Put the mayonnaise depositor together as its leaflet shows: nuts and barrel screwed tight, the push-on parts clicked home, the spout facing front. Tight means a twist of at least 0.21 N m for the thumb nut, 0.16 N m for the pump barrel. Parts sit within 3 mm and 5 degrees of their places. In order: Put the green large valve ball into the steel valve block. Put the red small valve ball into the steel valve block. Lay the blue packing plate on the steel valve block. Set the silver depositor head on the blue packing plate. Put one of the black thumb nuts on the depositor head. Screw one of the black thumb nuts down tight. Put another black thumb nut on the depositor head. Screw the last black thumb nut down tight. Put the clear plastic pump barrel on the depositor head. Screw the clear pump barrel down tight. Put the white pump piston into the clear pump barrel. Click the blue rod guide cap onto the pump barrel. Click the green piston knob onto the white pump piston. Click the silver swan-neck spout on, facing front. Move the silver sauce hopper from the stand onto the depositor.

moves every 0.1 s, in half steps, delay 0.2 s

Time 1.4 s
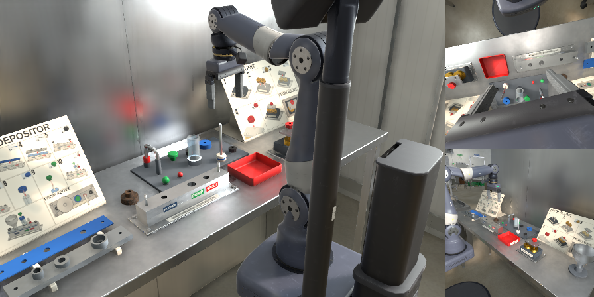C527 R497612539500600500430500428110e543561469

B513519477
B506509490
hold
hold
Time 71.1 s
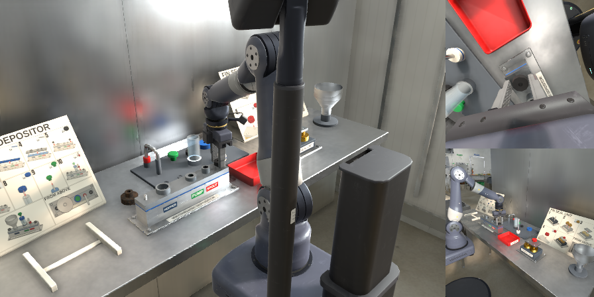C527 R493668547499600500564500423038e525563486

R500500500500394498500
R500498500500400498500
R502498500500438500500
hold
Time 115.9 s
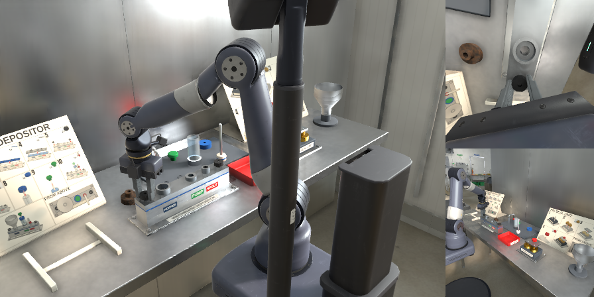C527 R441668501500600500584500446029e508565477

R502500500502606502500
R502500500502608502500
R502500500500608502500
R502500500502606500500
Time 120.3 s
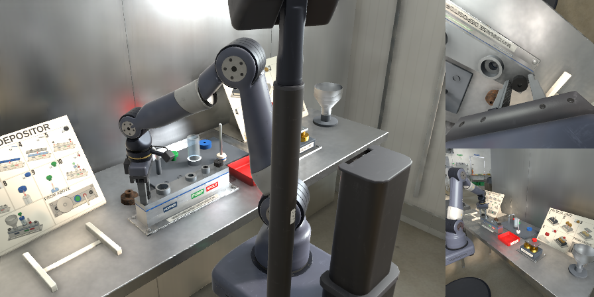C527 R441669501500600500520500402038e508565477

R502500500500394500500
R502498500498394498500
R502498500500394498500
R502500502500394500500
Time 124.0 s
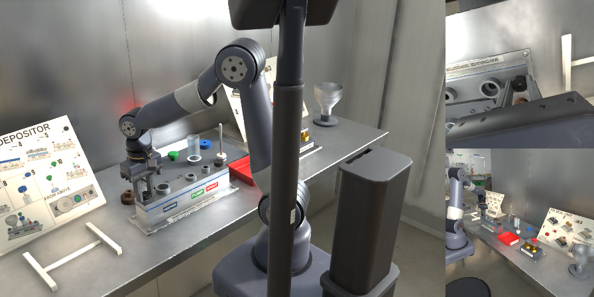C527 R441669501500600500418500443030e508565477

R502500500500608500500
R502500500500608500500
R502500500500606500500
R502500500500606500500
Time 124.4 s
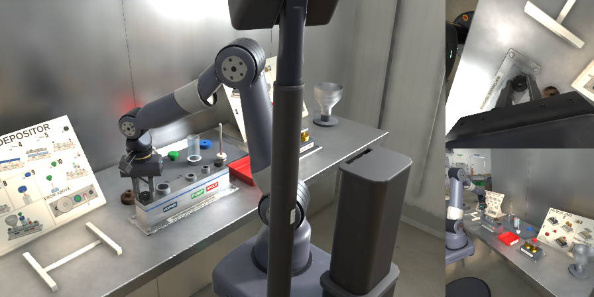C527 R441669501500600500402500519030e507565477

R502500500500608500500
R502500500502606500500
R502500500502600500500
R502500500500562500500
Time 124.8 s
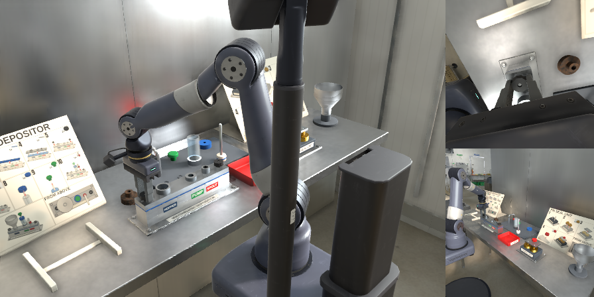C527 R441669501500600500446500584029e507565477

R502500500500524500500
hold
hold
R502500500500522500500
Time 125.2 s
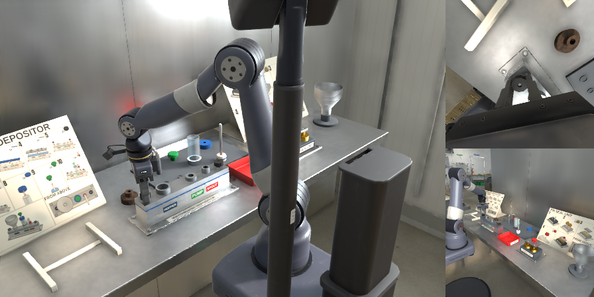C527 R441669501500600500470500595029e507565477

R502500500502536500500
R502500500502528500500
hold
hold
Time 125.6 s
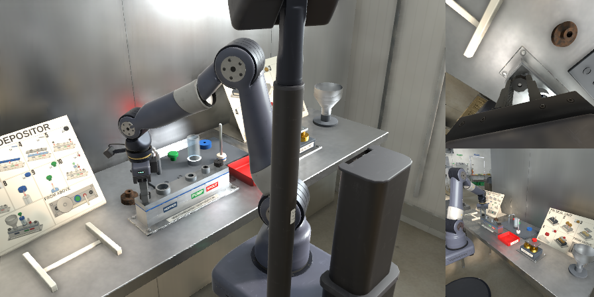C527 R441669501501600500486500599029e507565477

R502500500500504502516
hold
hold
hold
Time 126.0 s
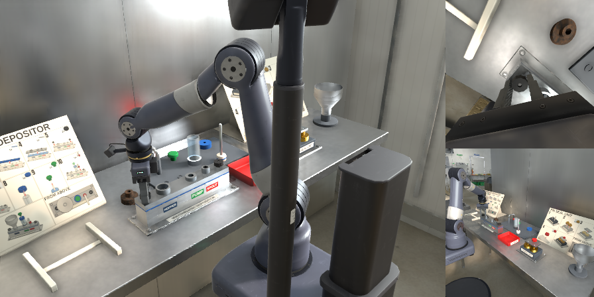C527 R441669501500600500487500599042e507565477

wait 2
R502484500
R503468505500498500500
R508456520500486500500
R515452540500472500518
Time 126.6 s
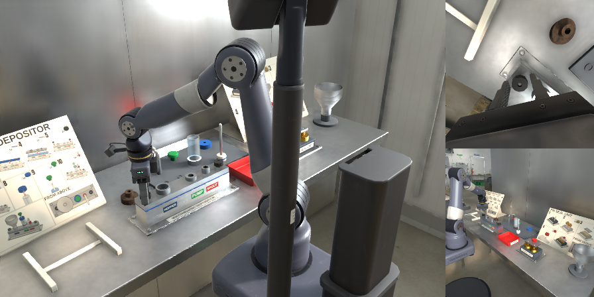C527 R441667501500600500488500599045e509565477

R523462568500454500500
R529480589500436498500
R533492602500428498500
R536494607500424500500
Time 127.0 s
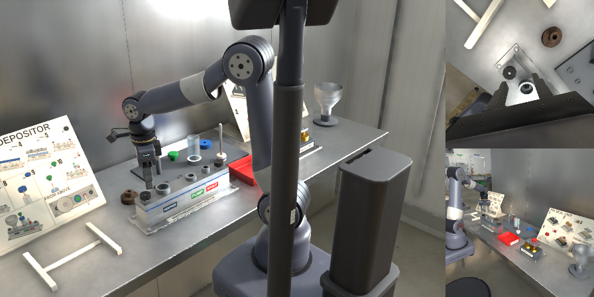C527 R445659512500600500462500592062e512564479

R538496609500422500500
R536496609500422498500
R536498607500422498500
R537498605502422500500
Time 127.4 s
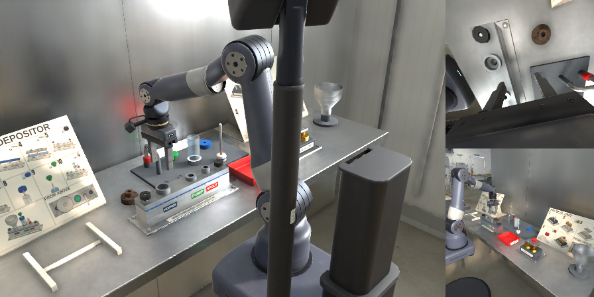C527 R452658535500600500418500557063e511566488

R537496605502424500500
R536496607500422500500
R535498605500424500500
R535498605500424500500
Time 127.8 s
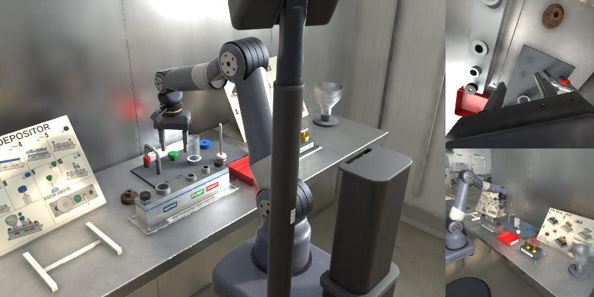C527 R460657558500600500400500503063e509570499

R534500598502428500500
R530502587502434500500
R523504561502452498500
R513506537500472498500
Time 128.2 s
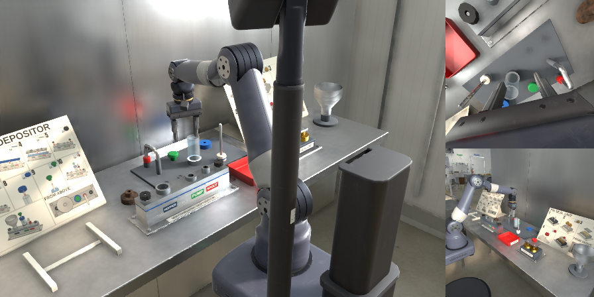C527 R467657580499600500414499449063e508577512

R507504518500486500500
hold
hold
hold
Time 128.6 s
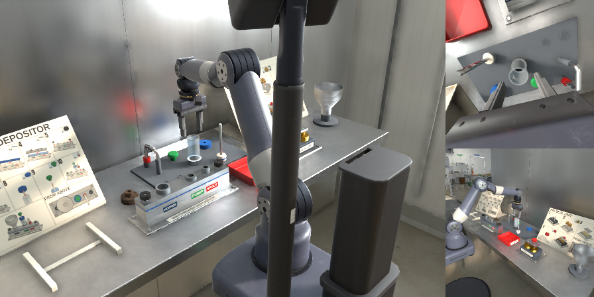C527 R470658588499600500425499434063e508579516

hold
hold
hold
R501498496
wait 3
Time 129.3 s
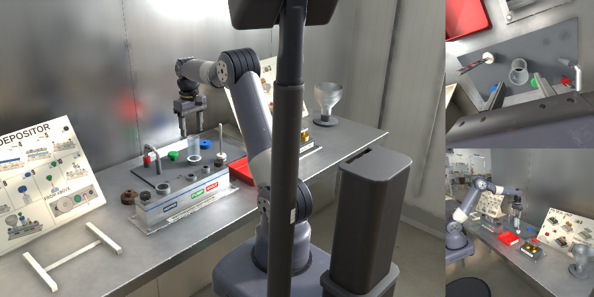C527 R469658588500600500425499434063e508579516

R505506497
R505514495
R505526495
R505536497
R504532499
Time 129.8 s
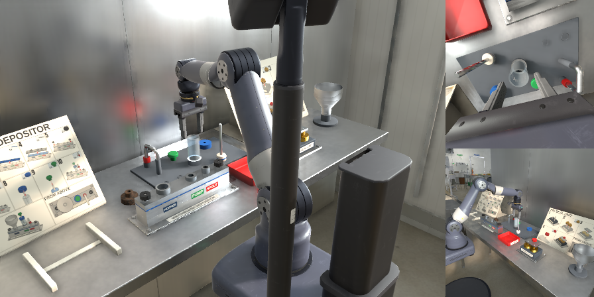C527 R470660587499600500425500434063e508579516

R502522498
R502510498
hold
hold
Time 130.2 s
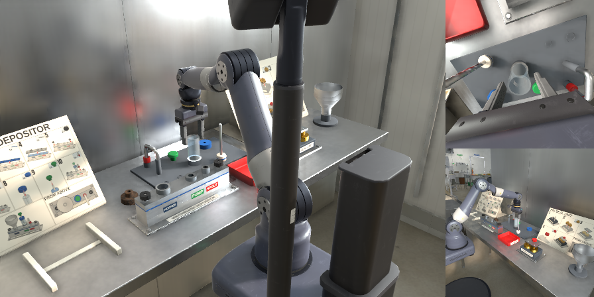C527 R470666587500600500425499434063e507580517

R500498498502500500471
hold
hold
hold
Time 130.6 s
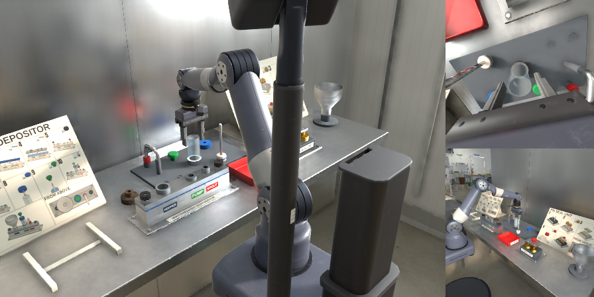C527 R470667587499600501425500434057e507580517

hold
hold
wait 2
R502486498
R502472492
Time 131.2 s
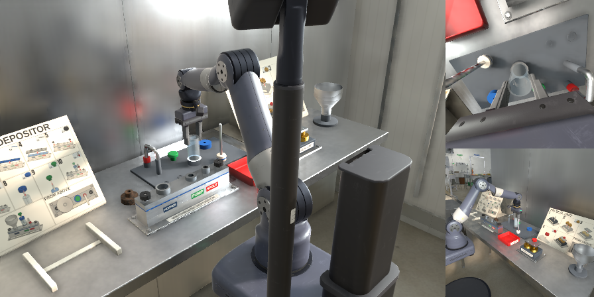C527 R470666587499600501425500434043e508580517

R503454476
R502442458
R504442436
R504448419
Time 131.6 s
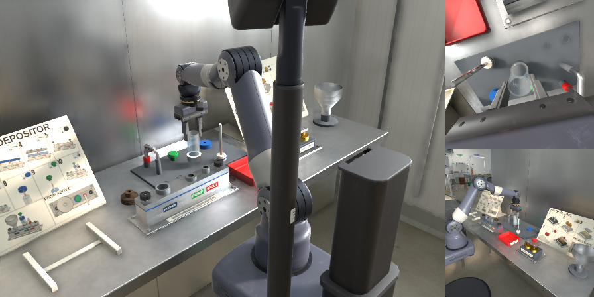C527 R470658582499600501425500434043e510576511

R506448407
R506450407
R504454407
R504456407
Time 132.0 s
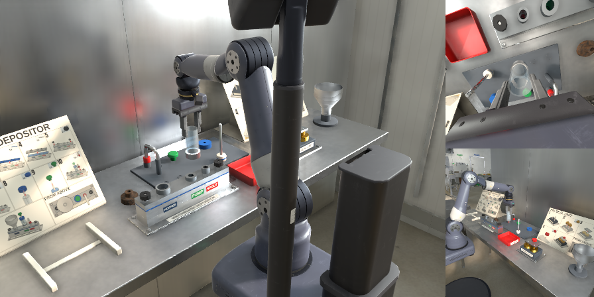C527 R471648563499600501425500434043e516567495

R504462405
R505470403
R504486407
R504500417
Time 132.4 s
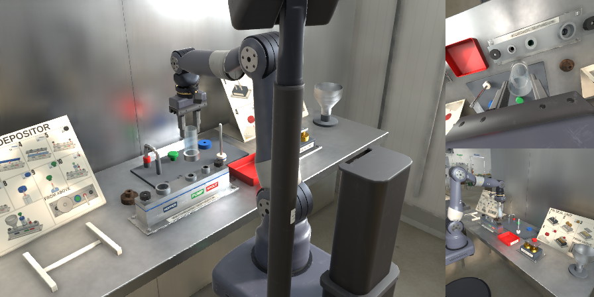C527 R472640543500600501425500434043e524562480

R503508442
R503508466
R501506484
hold
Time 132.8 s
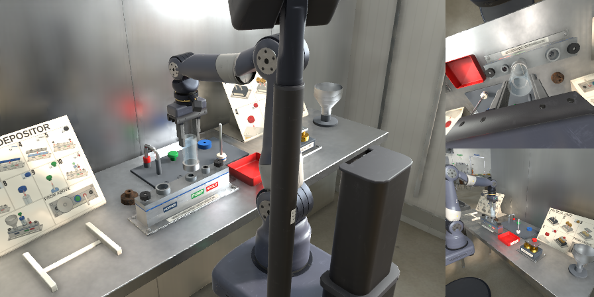C527 R472641529500600501425500434043e529561472

hold
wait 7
R502498502
hold
hold
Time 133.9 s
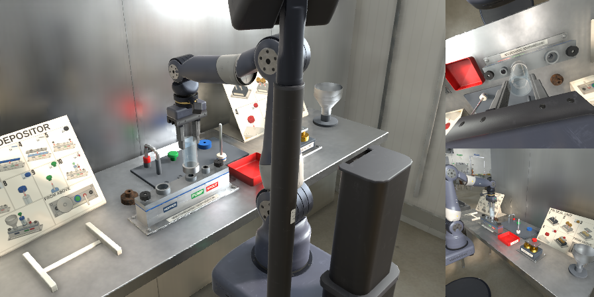C527 R472642529500600500425500434043e530561472

hold
R500504498
R498510498
R496514497
R499516496
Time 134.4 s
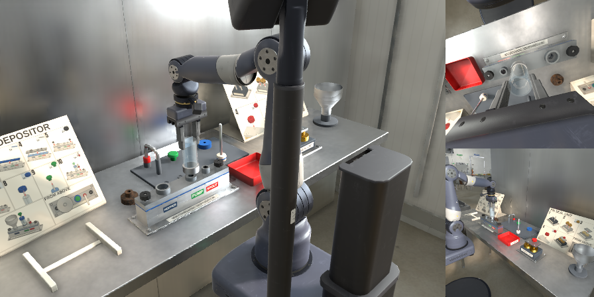C527 R472643529500600500425500434043e529561472

R501516496
R502514500
R502510500
R500506500
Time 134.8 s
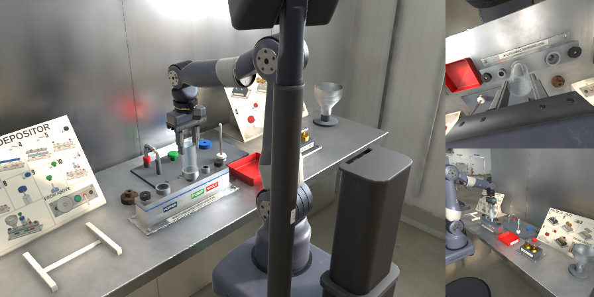C527 R471647528500600500425500434043e529561473

hold
hold
R500502500500544500500
R500502500500590500500
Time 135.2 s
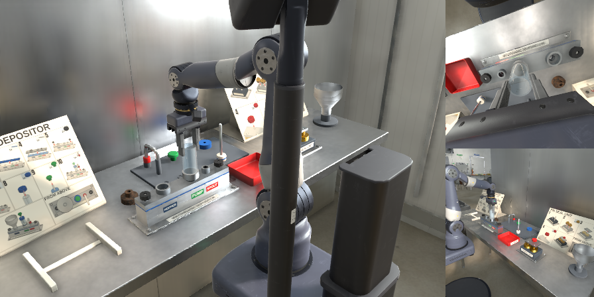C527 R472647528499600500425500434043e528561473

R500502500500606500500
R498502500500608500500
R498502500500608500500
R498502500500608500500
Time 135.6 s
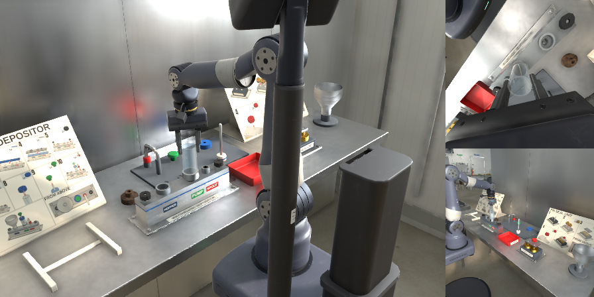C527 R472647528500600500400500500043e528561473

R498502500500606500500
R498502500502608500500
R498504500502606500500
R498504500502608500500
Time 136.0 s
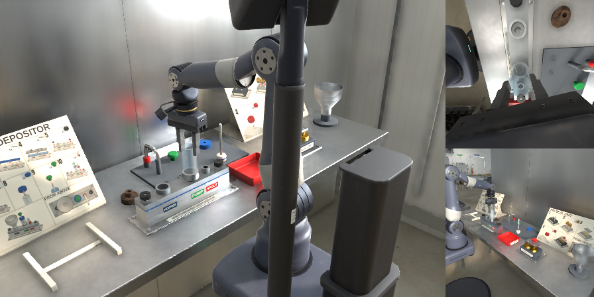C527 R472647528500600500430500572043e528561473

R498504500502608500500
R498504500502606500500
R498504500502606500500
R498504500502600500500
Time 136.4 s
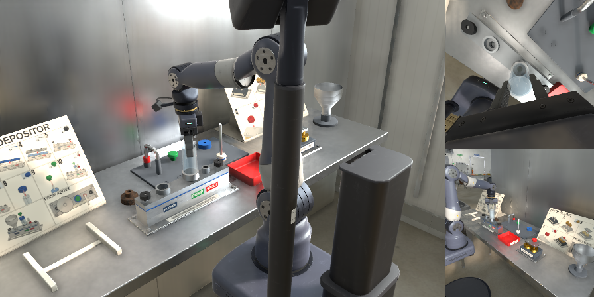C527 R472647528500600499503501600043e528561474

R498504500502564500500
R498504500502524500510
R498504500502504500509
hold
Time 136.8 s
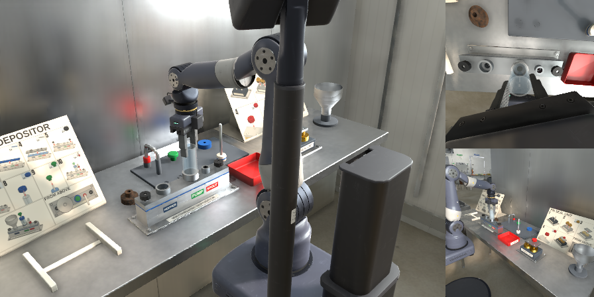C527 R472648528500600499549501587046e528561474

hold
R502498500500492500500
R502498500500456500500
R502500500500418500500
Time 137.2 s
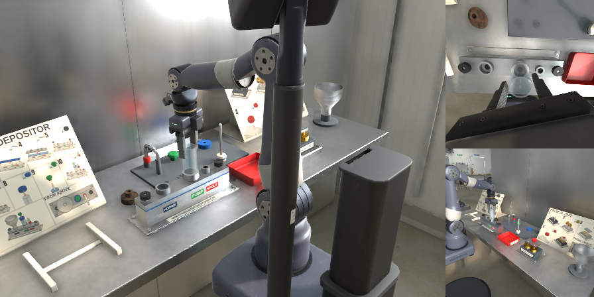C527 R471648528500600500547500588052e528561474

R502500500500398500500
R502500500500396500500
R500500500500396500500
R500500500500396500500
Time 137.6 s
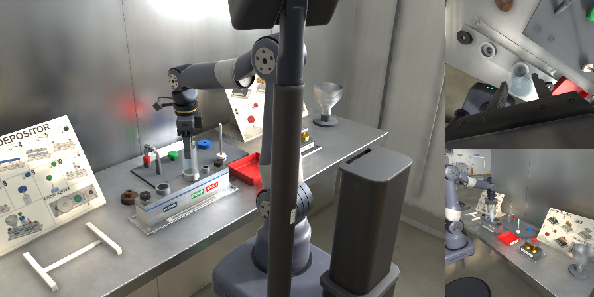C527 R471648528500600500481500598052e528561473

R502500500500396500500
R502498500498394500500
R502498500498396498500
R500500500500396498500
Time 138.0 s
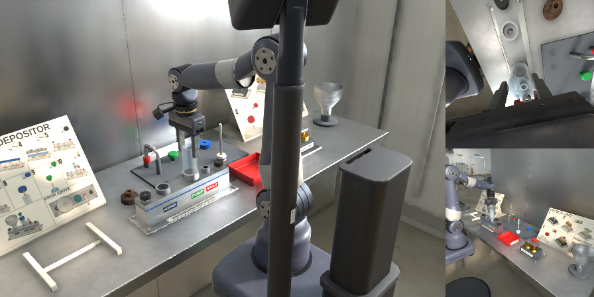C527 R471648528500600500417500556052e528561473

R500500500500396500500
R502500500500398500500
R502500500500398500500
R502500500498396500500
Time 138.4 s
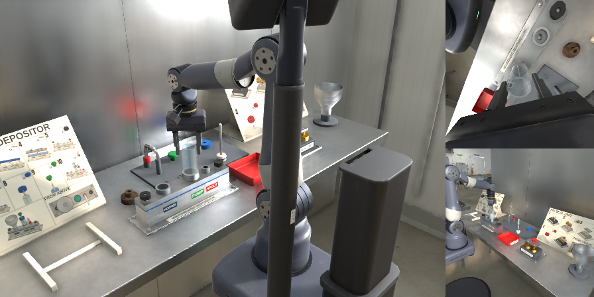C527 R471648528500600501402500481052e528561473

R502498500498396500500
R502498500500394500500
R500500500500396500500
R500500500500396498500
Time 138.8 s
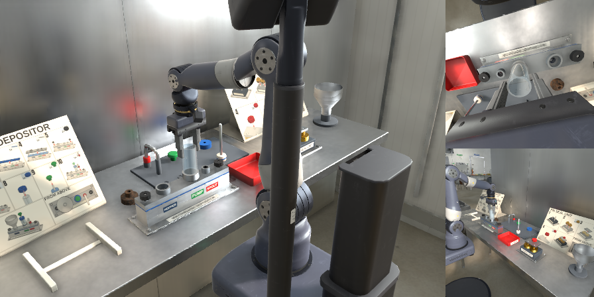C527 R471648528500600500444500417052e528561473

R500500500500396498500
R502500500500396500500
R502500500498396500500
R502498500498396500500
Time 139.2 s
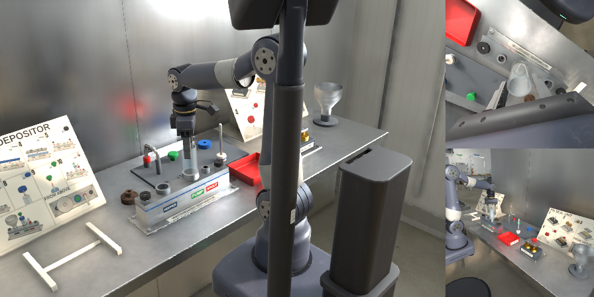C527 R471648528500600500518501402052e528561473

R500498500500396500500
R502500500500394500500
R502500500500394500500
R502500500500404500500
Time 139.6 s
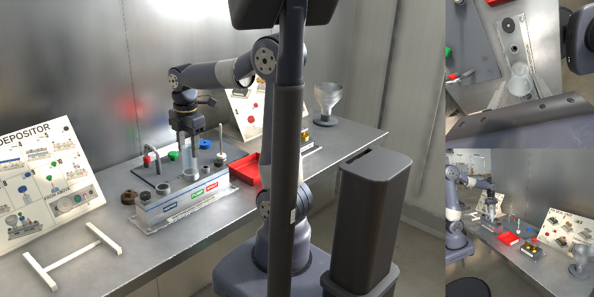C527 R471648528500600500583500444052e528561474

R500500500500440500500
R500500500500478500500
hold
hold
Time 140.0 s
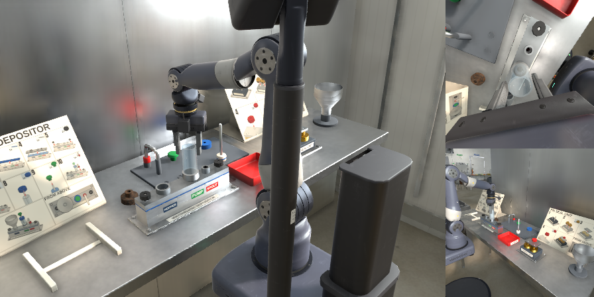C527 R471648528500600500599500487052e528561474

R502498500500500500482
hold
hold
hold
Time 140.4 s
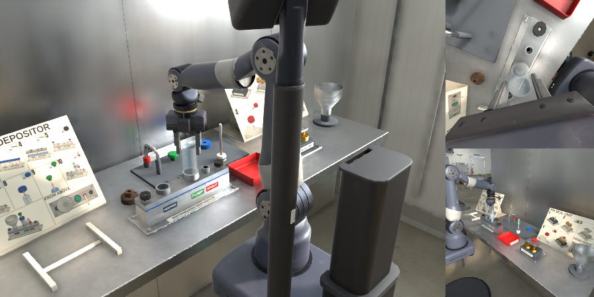C527 R472648528500600500599500487045e528561473

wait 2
R498500500500544500500
R498500500500588500500
R500500500502604500500
R500500500502606500500
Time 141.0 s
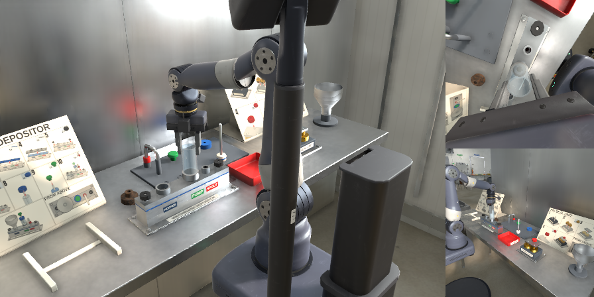C527 R472648528500600500594500466044e528561474

R500500500502604500500
R500500500502606500500
R500500500502604500500
R500500500502604500500
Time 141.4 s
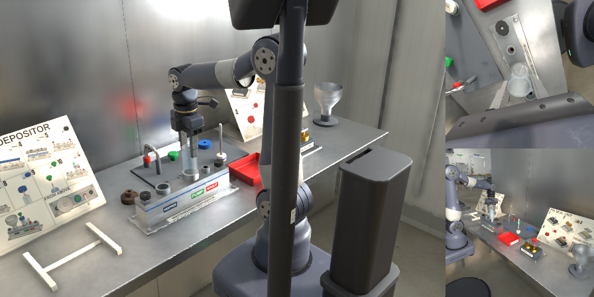C527 R472648528500600499542499409044e528561474

R500500500502606500500
R500500500502604500500
R500500500502604498500
R500500500502604498500
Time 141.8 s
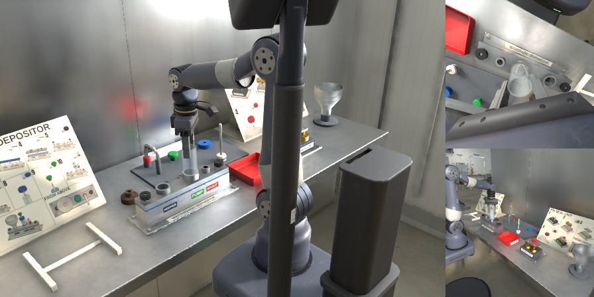C527 R472648528500600499466499406044e528561474

R500500500502604498500
R500500500502604498500
R500500500502606498500
R500500500502606498500
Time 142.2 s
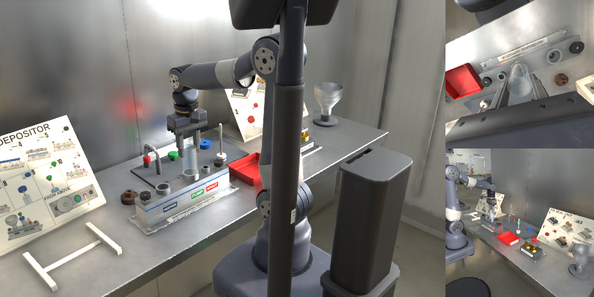C527 R472648528499600499410499457044e528561474

R500500500502604498500
R498500500502602498500
R498500498500606498500
R498500500500604498500
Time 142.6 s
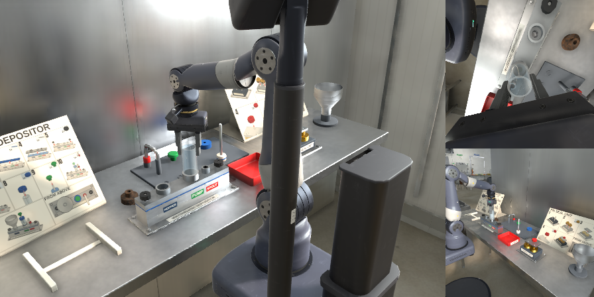C527 R472649528499600500406499534044e528561474

R498500500500604498500
R498500500500604498500
R498498500500606498500
R498498500500604498500
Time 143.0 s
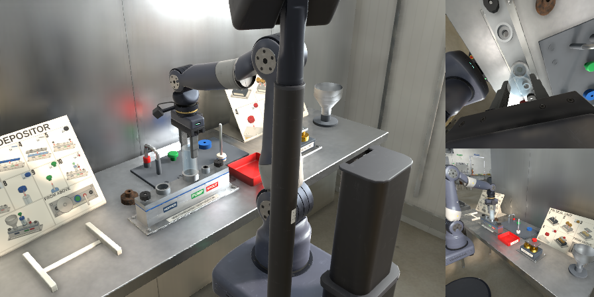C527 R472649528499600500457500590044e528561474

R498498500500604500500
R498498500500596500500
R498498500500558500500
R498498500500522500510
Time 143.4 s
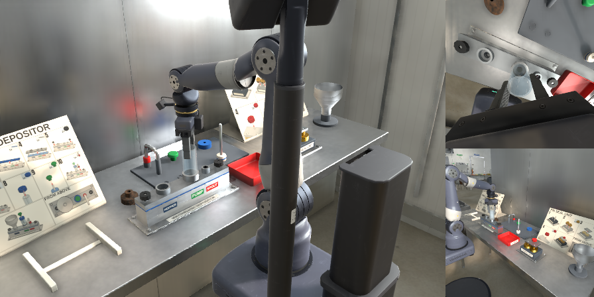C527 R472649528500600500533500594044e528561474

R498498500500504500508
hold
hold
R502500500500492500500
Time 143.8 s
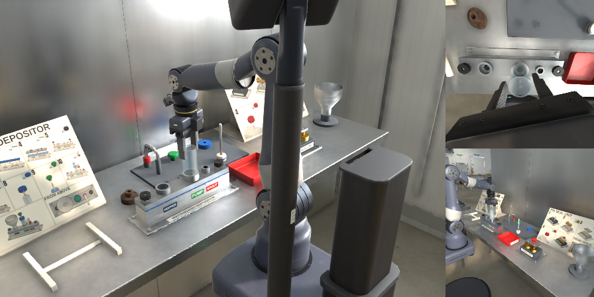C527 R471649528500600500550500587052e528561474

R502500500500456500500
R502500500500418500500
R502500500500398500500
R500498500500396498500
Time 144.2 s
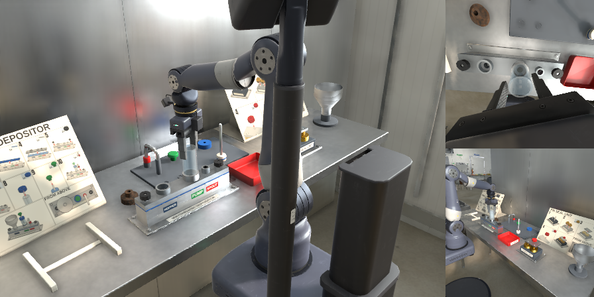C527 R471649528500600500529500596052e528561474

R500498500500396498500
R502500500498396500500
R502500500498394500500
R502500500500396500500
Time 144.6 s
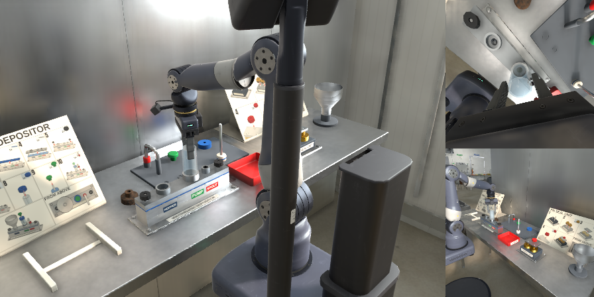C527 R471649528500600500453500589052e528561474

R500500500500396500500
R502498500498396500500
R502498500498394500500
R502500500500398500500
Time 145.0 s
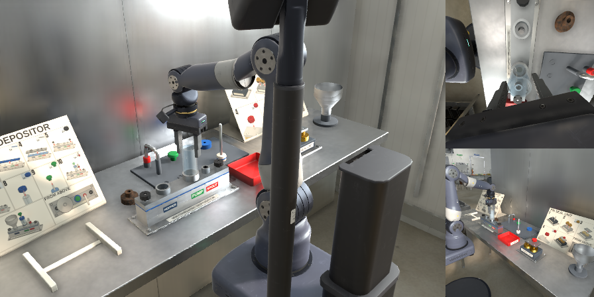C527 R471649528500600500404500529052e528561474

R500500500500398500500
R500500500500396500500
R500500500500396500500
R502500500500396498500
